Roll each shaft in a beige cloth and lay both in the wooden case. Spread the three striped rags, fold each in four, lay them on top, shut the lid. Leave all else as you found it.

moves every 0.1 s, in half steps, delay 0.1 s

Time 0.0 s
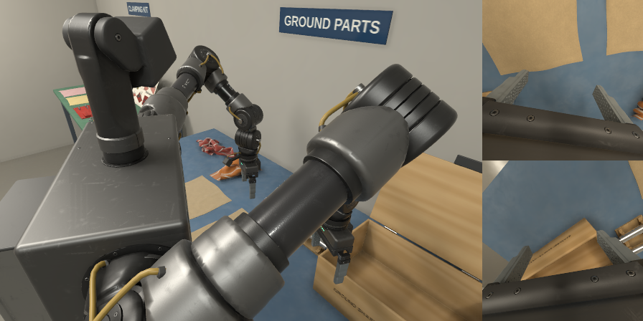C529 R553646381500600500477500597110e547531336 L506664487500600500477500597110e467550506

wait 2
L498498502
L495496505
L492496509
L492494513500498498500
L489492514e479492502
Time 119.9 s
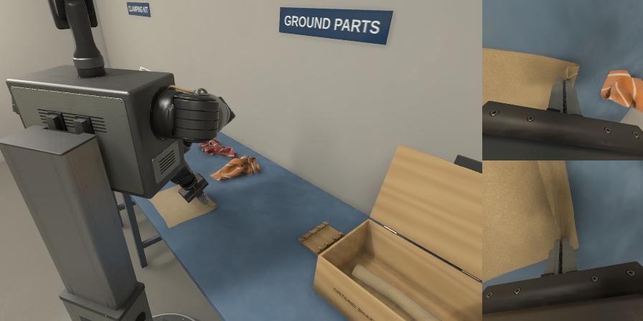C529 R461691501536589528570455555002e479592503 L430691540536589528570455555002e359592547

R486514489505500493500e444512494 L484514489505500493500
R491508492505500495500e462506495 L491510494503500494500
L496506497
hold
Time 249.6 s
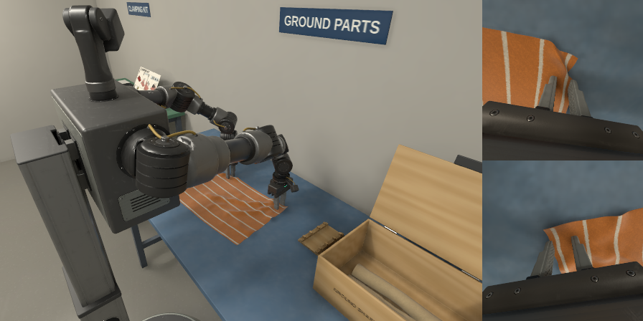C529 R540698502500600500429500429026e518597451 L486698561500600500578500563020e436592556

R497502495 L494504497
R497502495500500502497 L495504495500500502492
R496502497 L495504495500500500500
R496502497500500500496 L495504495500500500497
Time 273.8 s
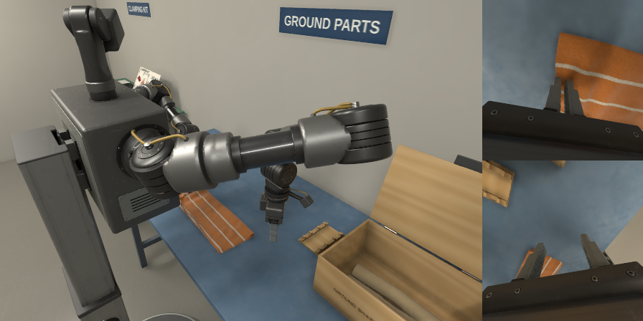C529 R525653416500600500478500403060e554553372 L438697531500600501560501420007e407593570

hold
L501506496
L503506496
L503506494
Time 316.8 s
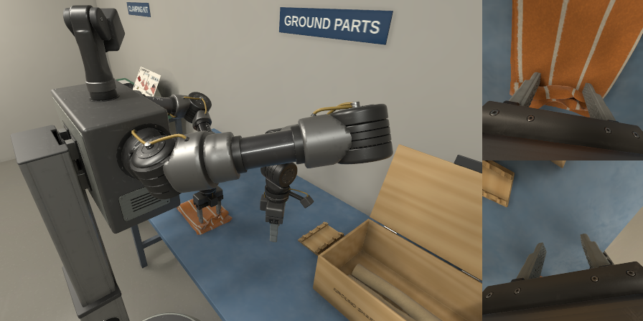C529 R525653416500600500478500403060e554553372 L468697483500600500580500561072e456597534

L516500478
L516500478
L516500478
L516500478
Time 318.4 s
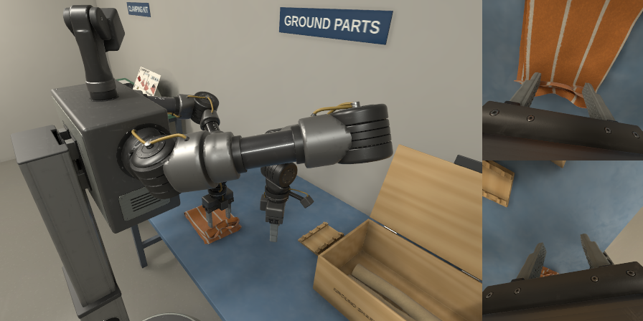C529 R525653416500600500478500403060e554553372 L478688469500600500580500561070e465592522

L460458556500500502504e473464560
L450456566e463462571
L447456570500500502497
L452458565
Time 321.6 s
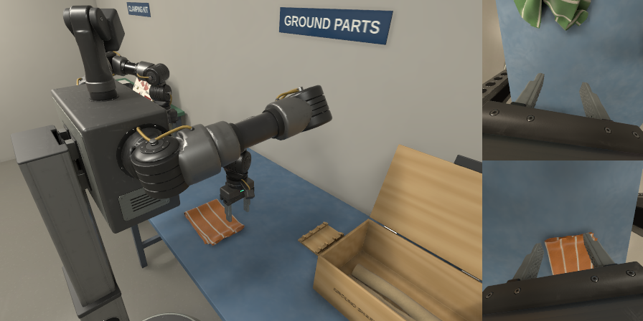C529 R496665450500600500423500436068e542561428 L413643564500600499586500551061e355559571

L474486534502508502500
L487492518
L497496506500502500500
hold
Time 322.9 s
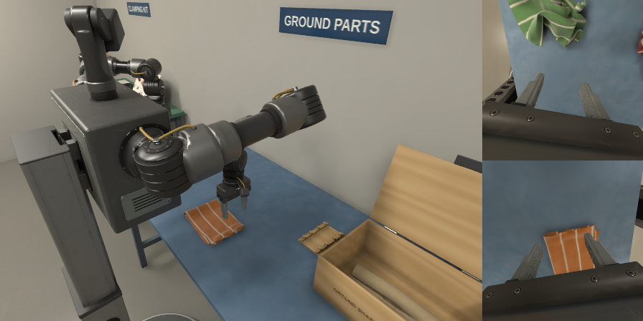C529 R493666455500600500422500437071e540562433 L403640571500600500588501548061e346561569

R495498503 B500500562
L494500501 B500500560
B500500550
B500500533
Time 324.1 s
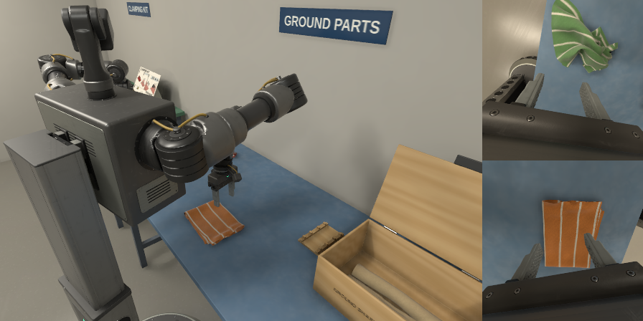C529 R484665472500600500437500422071e534562461 L371640567500600499576500565061e315561552

R493506507500488500497
R483512517498474500500
R473514524498464500500
R473514528498462500500
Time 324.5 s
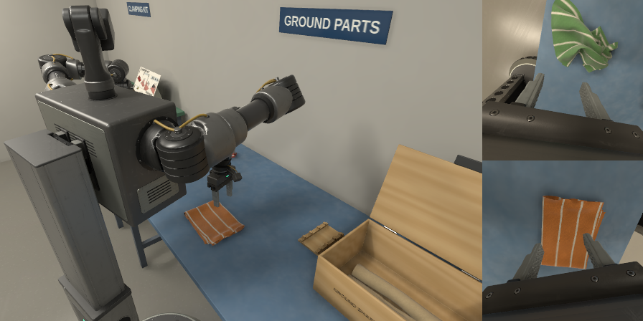C529 R482667473500600499446499416068e532563463 L372640567500600500576500565061e315561552

R473516526498462500500
R473518524498462500496
R473518524498462502500
R473516526500462502500
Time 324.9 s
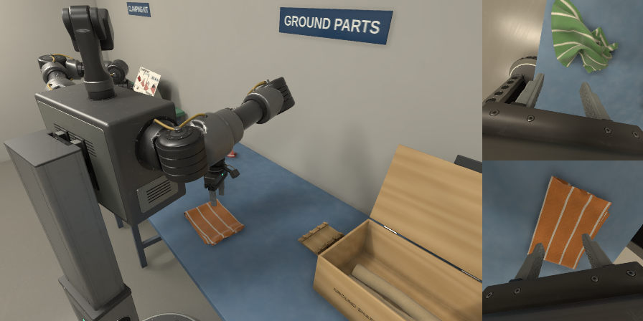C529 R476670479500600498470498405064e526566469 L371640567500600499576500565061e315561552

R473516526500462500500
R473516526498462500497e461506526
R473516526498462500500e459504525
R473516526498462500500
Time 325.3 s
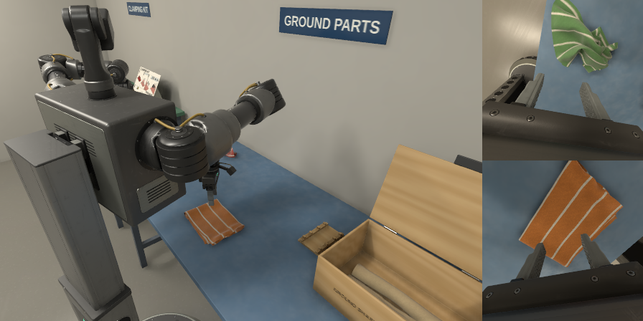C529 R471674484501600496496496400061e520569473 L371640567500600499576500565061e315561552

R473516524500462500500
R473516526500462500496
R473516526498460500500
R473516526498460500500e466518518
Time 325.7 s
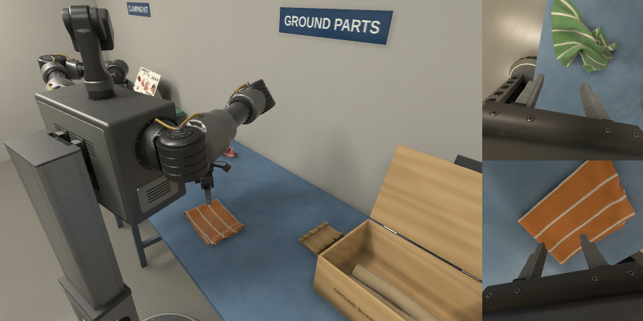C529 R466677489502600496522496403057e512570477 L371640567500600499576500565061e315561552

R473516526498462500500e474530512 Le500500500
R473516526498464500497e478540508
R475516524498464500500e476540508
R480514521500468500500e483534505
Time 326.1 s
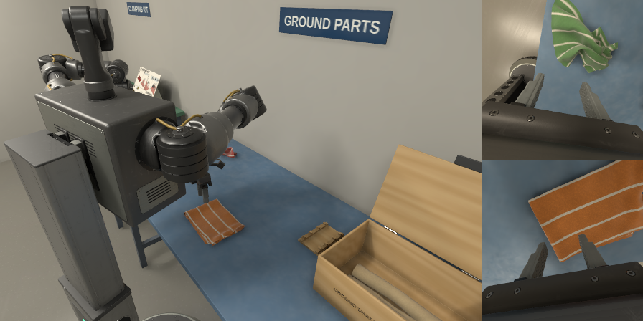C529 R460680494503600495547494412054e506576480 L371641567500600499576500565061e315561552

R487508514500480500500e489522502
R493506503500492500500e498512500
Re500498500
hold
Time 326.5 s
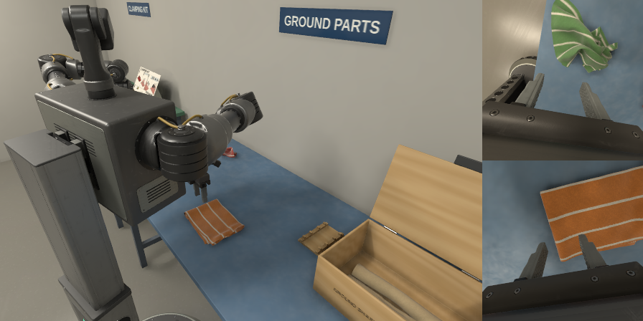C529 R458682496504600495558493419054e503581481 L371640567500600499576500565061e315560552

hold
R502510500
R502524500
R500536500
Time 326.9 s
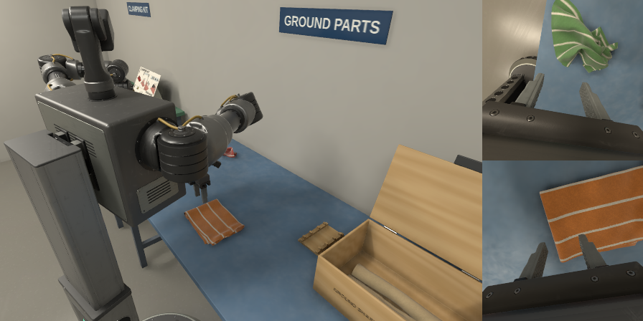C529 R458683496504600495558493418054e503581481 L371640567500600499576500565061e315561552

R500538500e501538494
R500540498e504550491
R500538498e506546489
R502538498e495536495
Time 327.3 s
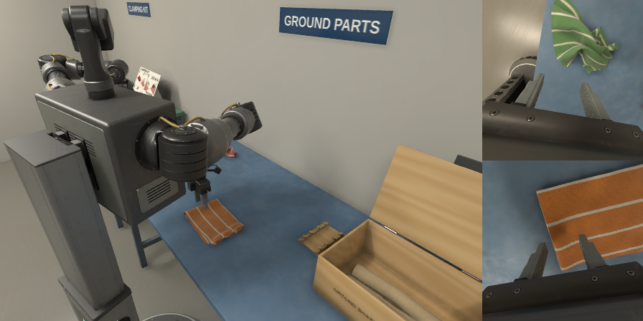C529 R458691496504600495558493418054e503588480 L371640567500600499576500565061e315561552

R500532500
R500524500
R500516500
R500510500
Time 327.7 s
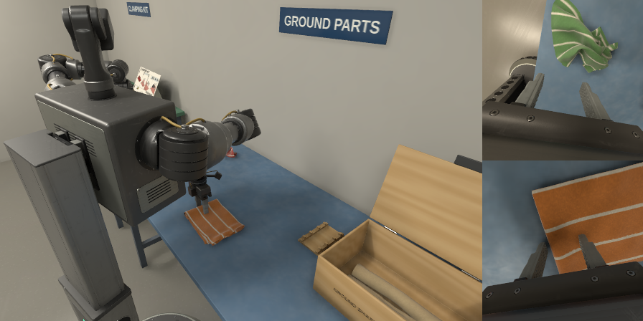C529 R458697496504600495558493418054e502594479 L371640567500600499576500565061e315561552

R500508500
hold
hold
hold
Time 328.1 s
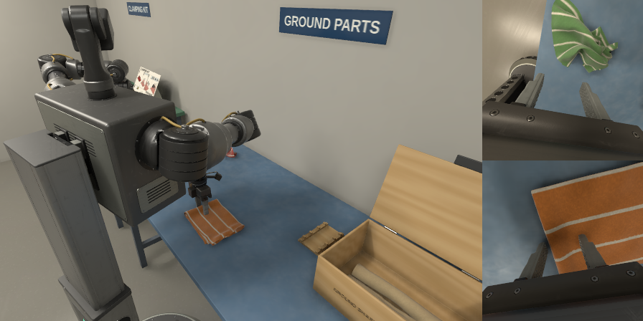C529 R458697496504600495558494418054e502595479 L371640567500600500576500565061e315561552

R502504498500500500496
R503504494500500500491
hold
R505504493498500500491
R505504493
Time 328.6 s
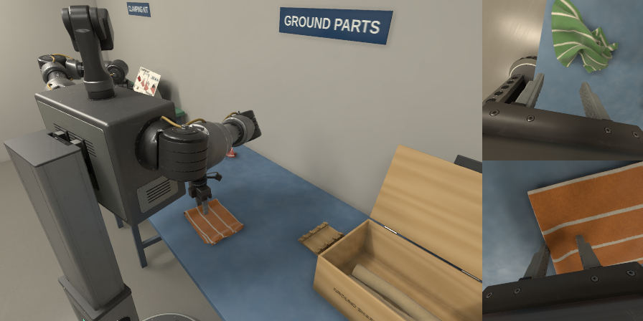C529 R458698496503600495558494418044e503595479 L371640567500600499576500565061e315561552

R505504493500500500494
R505504493
R505504495500500500496
R505504495
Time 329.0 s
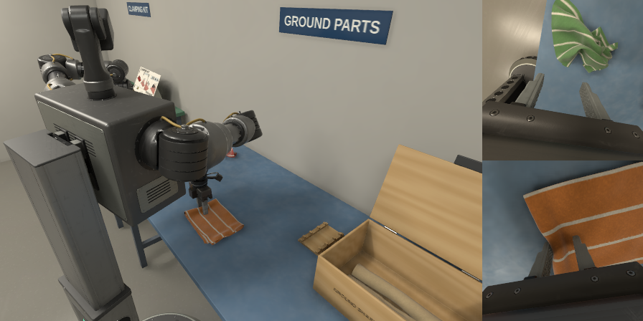C529 R459698495504600495558494419034e503595479 L371640567500600499576500565061e315561552

R505504495500500500496
R505504493
R505504495500500500495
R505504495
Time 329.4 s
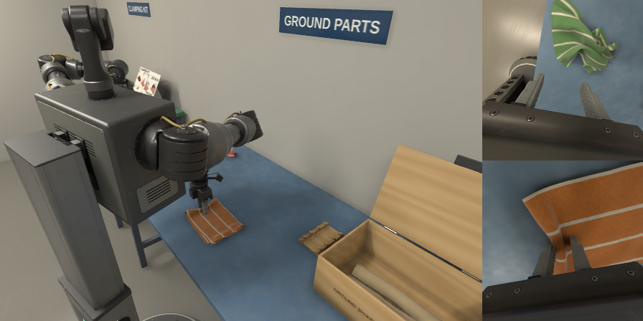C529 R460697494504600495558493419027e504595478 L371640567500600499576500565061e315561552

R505504495500500500495
R505504493
R505506495502500500494
R505504493
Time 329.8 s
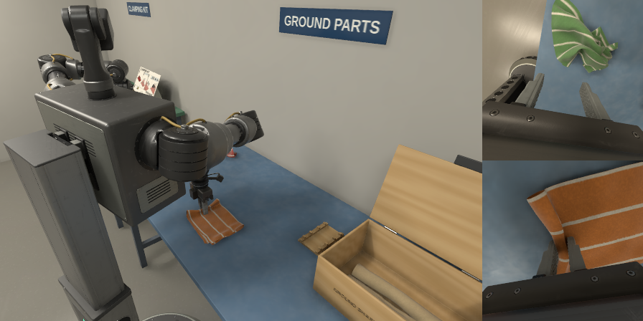C529 R460697493504600495558493419018e505595478 L371640567500600499576500565061e315561552

R505506493500500502492
R508506489500500502492
R510508490500500500494
R510506492500500500495
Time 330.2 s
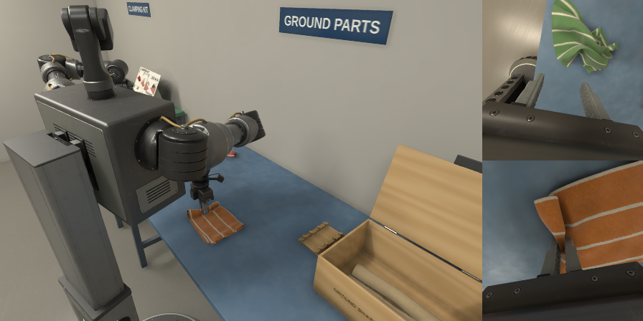C529 R461697492503600495558494419010e506595477 L371640567500600500576500565061e315561552

R507506495500500500495
hold
hold
L502498500
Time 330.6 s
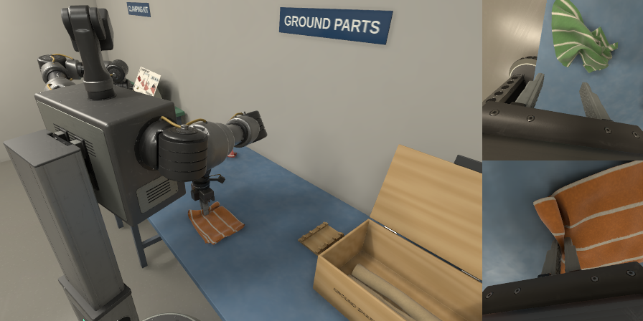C529 R462697491504600495558494419008e507595477 L371640567500600499576500565061e315561552

R502496498e498494500 L502490500e500490500
R502480498e498478500 L502474500e500474500
R502462498e500460500 L502456500e500458500
R500446498e502448500 L500444498e500452500
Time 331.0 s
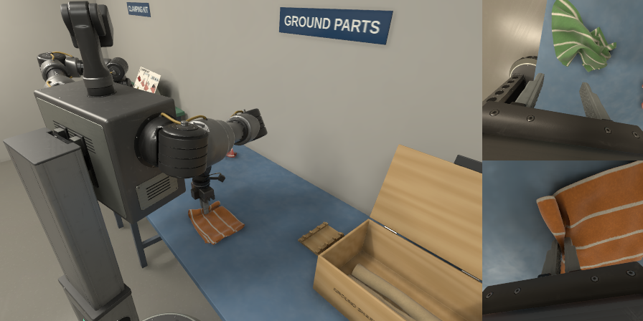C529 R462695491504600495558494419008e507593477 L372637567500600499576500565061e315559552

R500440498e502444500 L498442498e500448500
R500444500e500448500 L498446498e500448500
R500452500e498452500 L500454500e500452500
R500460500e496458499 L502460500e502454500
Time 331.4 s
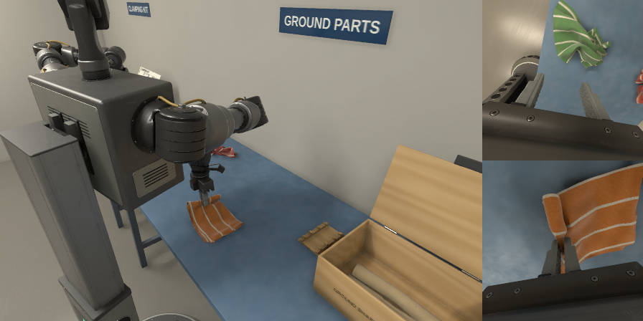C529 R462684491504600495558494419008e508583477 L371626567500600499576500565061e315549551

R500474500e496470499 L500474500e502466502
hold
hold
hold
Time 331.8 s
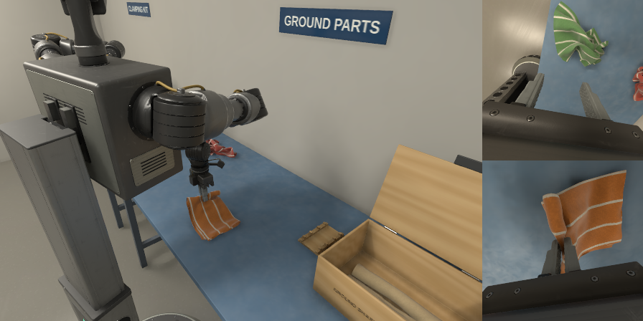C529 R462679491504600495558494419008e507576477 L371622567500600500576500565061e315542552

hold
hold
R507486497
R511470494
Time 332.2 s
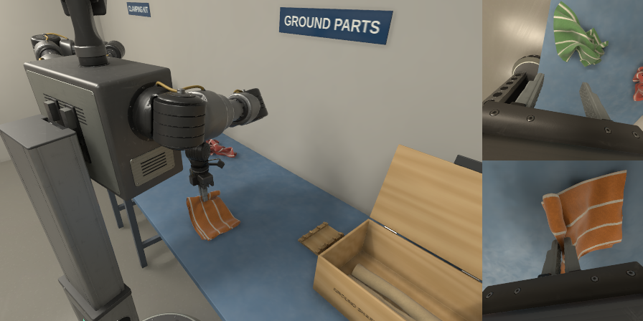C529 R462679491504600495558494419008e507577477 L371622567500600499576500565061e315542552

R518452491502500502500
R521442487
R527436486502498502500
R525434486502498502500
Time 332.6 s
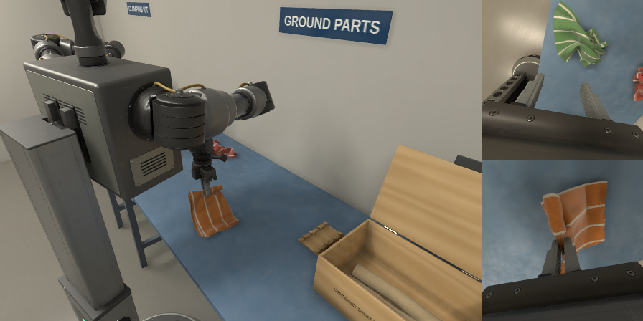C529 R465669489503600496558495419008e512571476 L371622567500600499576500565061e315542552

R525432486502498502500
R525432486502498500500
R525432486502498500500 L500500500
R525434486502498502500e534438480
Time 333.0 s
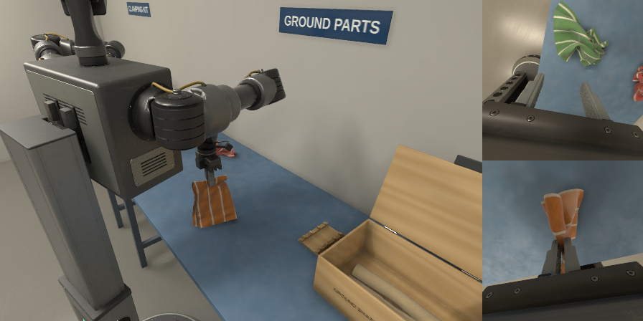C529 R471656486502600498559497420008e520560473 L371622567500600499576500565061e315542552

R527432486502498502500
R529434487
R537436486502500500500
R547438486504500499500
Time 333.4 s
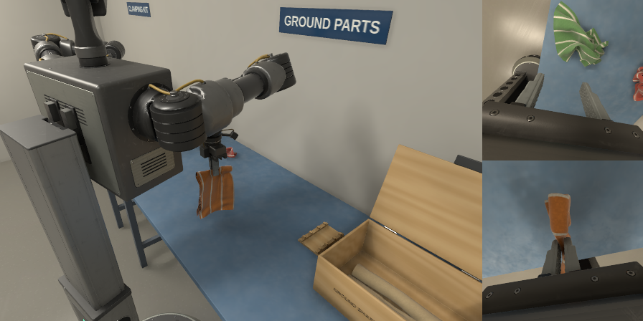C529 R476643484501600499560499420008e526548469 L371622567500600499576500565061e315542552

R557440486505500497500
R563442487505500495500
R563446487503500494500e529426450
R563446487503500494500e524420447
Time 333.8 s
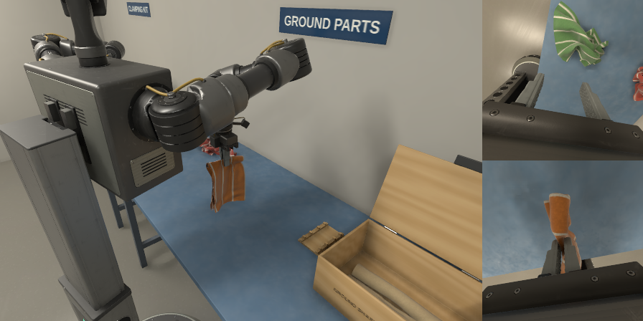C529 R487631481503600503560501420008e535538460 L371622567500600499576500565061e315542552

R561446487503500494500
R555450487503500494500
R546460490503500494500
R536472492503500496500
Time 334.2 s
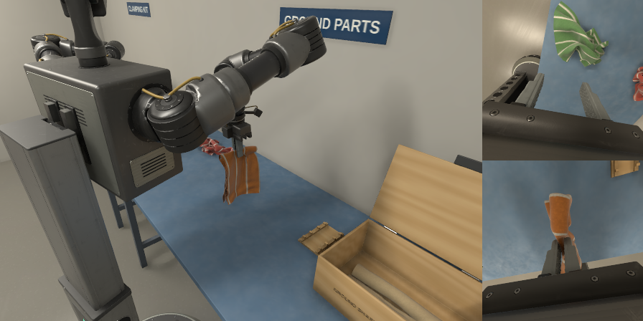C529 R499621479507600505560500420008e540525449 L371622567500600499576500565061e315542552

R519484495
hold
R500498502
hold
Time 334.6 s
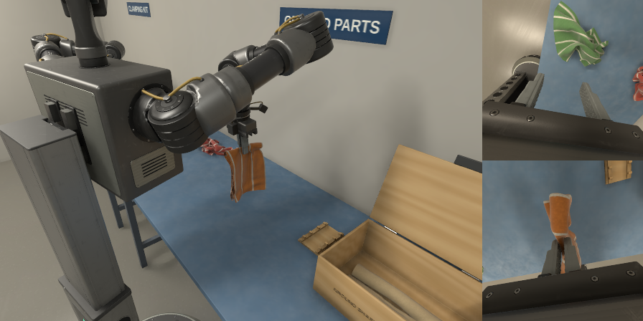C529 R503618478508599506560500420008e542522444 L371622567500600499576500565061e315542552

hold
hold
hold
hold
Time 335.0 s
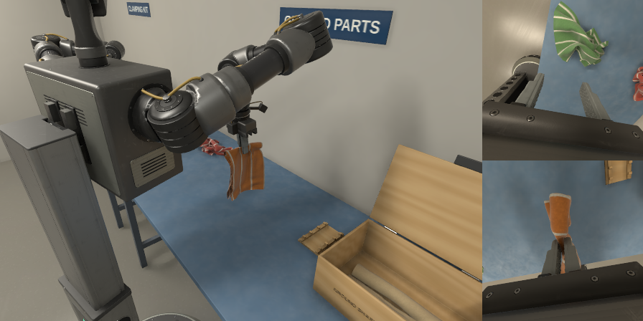C529 R503618478508599506560500420008e542522444 L371622567500600499576500565061e315542552

hold
hold
hold
hold
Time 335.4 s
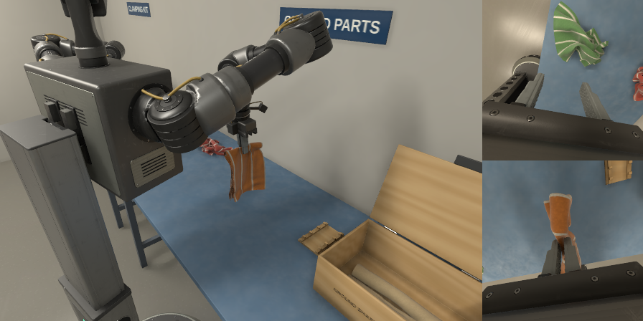C529 R502618478508599506560500420008e542522444 L371622567500600499576500565061e315542552

hold
hold
hold
hold
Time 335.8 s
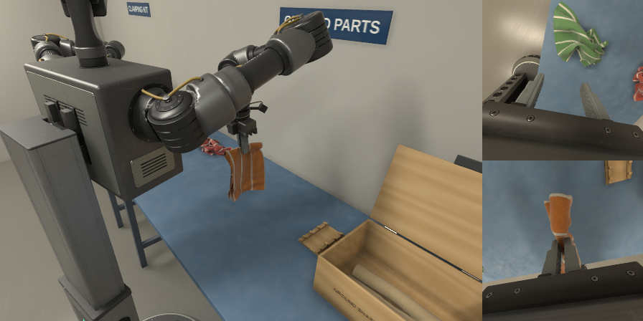C529 R503618478508599506560500420008e542522444 L371622567500600499576500565061e315542552

hold
hold
hold
hold
